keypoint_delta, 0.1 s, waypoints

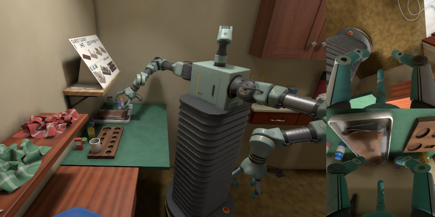R -287 552 1234, -60 80 3, -44 -30 -85, 79, tips 0 -48 146, 41 24 146, -41 24 146. L 374 607 538, 0 100 0, 8 0 -100, 60, tips 0 38 146, 33 -19 146, -33 -19 146. Base. Camera 1511, 2 43 90, 100 -4 0

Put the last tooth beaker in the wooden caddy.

R486495585498499508489492504t500501500i501500500m500500500 L501500501497500503499500494t500500500i500500500m500500500 B500500500
